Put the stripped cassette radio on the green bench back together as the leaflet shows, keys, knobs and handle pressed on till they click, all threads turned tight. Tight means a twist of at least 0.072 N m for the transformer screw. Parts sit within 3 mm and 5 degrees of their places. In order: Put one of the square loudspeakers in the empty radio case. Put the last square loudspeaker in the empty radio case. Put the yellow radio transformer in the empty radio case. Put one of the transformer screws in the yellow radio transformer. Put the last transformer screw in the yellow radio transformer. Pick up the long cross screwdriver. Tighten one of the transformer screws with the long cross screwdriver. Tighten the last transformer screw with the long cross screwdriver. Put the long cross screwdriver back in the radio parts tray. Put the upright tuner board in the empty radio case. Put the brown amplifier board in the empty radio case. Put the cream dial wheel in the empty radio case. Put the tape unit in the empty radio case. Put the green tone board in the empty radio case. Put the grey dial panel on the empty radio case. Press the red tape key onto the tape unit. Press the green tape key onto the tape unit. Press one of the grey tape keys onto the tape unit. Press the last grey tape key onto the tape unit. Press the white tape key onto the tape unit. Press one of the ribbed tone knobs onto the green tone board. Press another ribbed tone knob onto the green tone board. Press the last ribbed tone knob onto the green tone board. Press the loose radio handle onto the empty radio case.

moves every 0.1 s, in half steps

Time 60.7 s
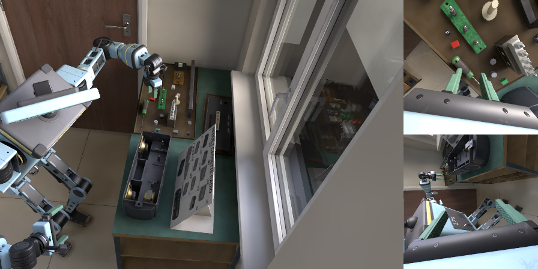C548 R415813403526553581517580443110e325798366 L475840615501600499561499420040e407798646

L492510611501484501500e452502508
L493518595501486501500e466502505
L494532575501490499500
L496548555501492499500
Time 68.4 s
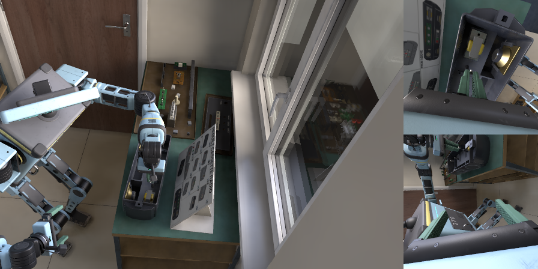C548 R415813403526553581516580442110e325797366 L487838471500600501400500505008e472794547

L505540467499514499500
L505542483
L503536494
L500522500
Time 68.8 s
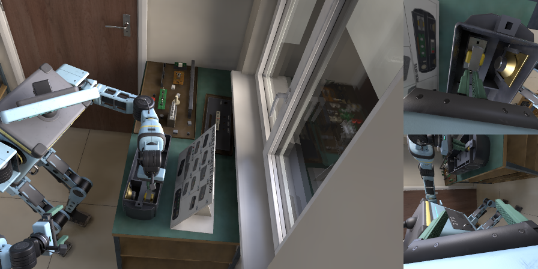C548 R415813403526553581516580443110e325797366 L487847468500600500400500509008e471798543

hold
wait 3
L500502500
L500506500500502500500
L500510500
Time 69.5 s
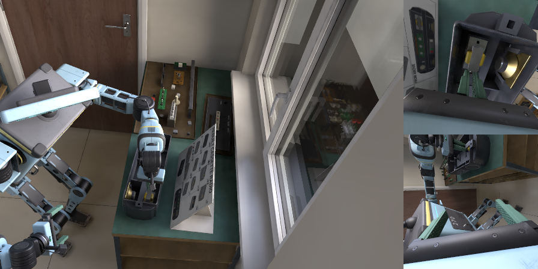C548 R415813403526553581516580443110e325797366 L487848468500600500400500510008e471799543

L499512501
L499512501
L500512500
L500510500
